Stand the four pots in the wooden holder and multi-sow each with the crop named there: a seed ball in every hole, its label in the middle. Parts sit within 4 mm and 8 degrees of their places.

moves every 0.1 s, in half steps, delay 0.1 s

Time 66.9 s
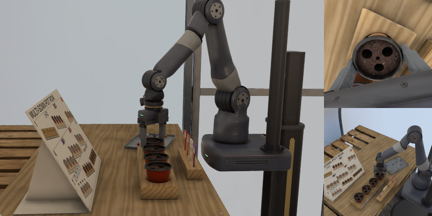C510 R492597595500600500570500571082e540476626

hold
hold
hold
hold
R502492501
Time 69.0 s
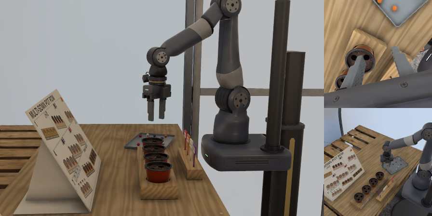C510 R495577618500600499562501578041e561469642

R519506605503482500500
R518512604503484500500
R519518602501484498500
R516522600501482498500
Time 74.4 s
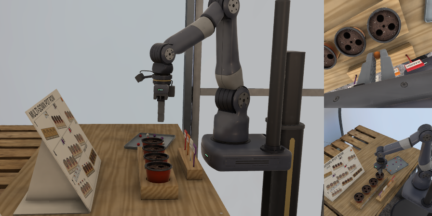C510 R499573582500600501506499600012e553472630

R490502393499492502500
R490504393500492500500
R490508393498492499500
R490512393497490500500
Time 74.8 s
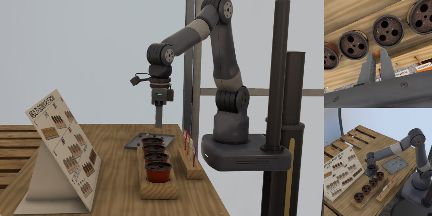C510 R497574559500600501500499600012e545477616

R490518393497490500500
R491524396499492502500
R491534399499494502500
R493548411498496499500
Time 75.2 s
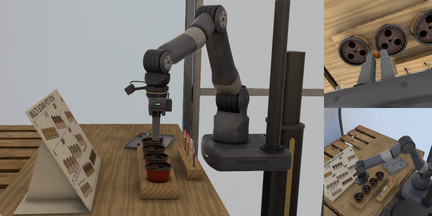C510 R495579535499600501493499600012e539488599

R494562431
R496564456
R499552483
R500530500
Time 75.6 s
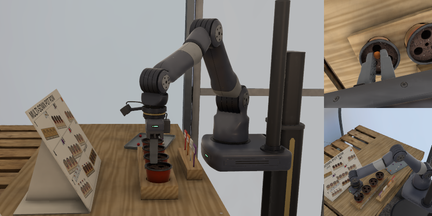C510 R494592524500600501493499600012e534497589

R500514503
R502502501499500502500
R502498501
hold
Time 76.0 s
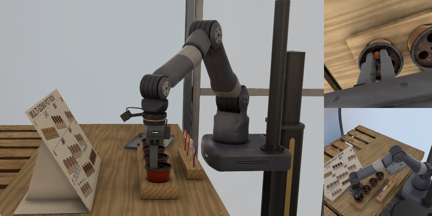C510 R494594524500600500493500600012e534498589

hold
R500498503
hold
R502498504
hold
R500498503
hold
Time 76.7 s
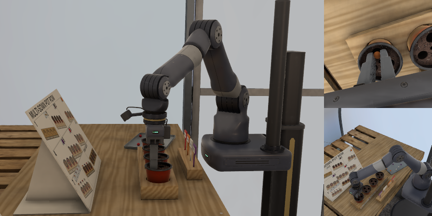C510 R494594525500600500493500600012e534498589

R500498503500500500508
hold
R502498501
hold
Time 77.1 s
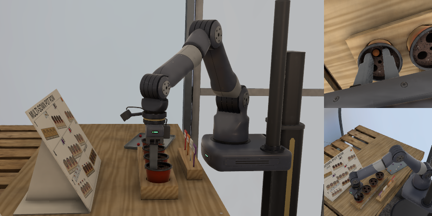C510 R494594525500600500493500600020e534498589

R502494501
R500474506
R501454514500498500500
R501442541500494500500
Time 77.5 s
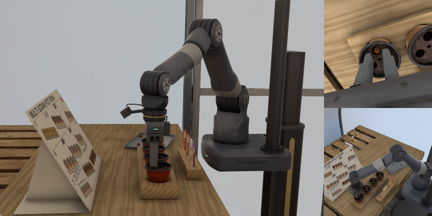C510 R494589526500600500492500600020e535495591

R502444571500488500500
R502456592500482500500
R501470602500476500500
R499480603500472500500
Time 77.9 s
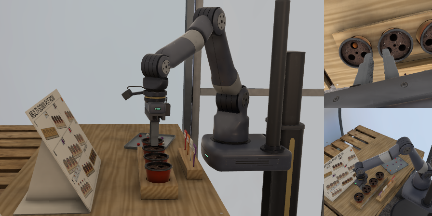C510 R494579544500600500479500598020e540484606

R501488608502470501500
R502494606503470500500
R503498609501470498500
R500504606500470500500
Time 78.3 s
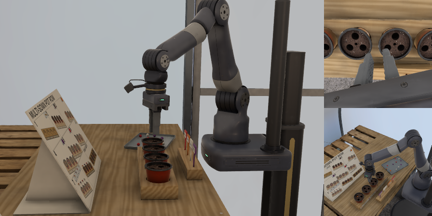C510 R494578564500600500460500591020e543478617

R500508609502470501500
R501510605503472500500
R501514608503470500500
R501518608502470501500
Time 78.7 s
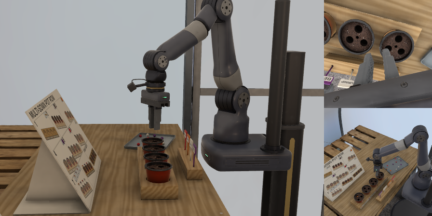C510 R494580590500600500438500578020e549472631

R500522606502470501500
R499528603502470501500
R501534602501470498500
R501540599501470498500
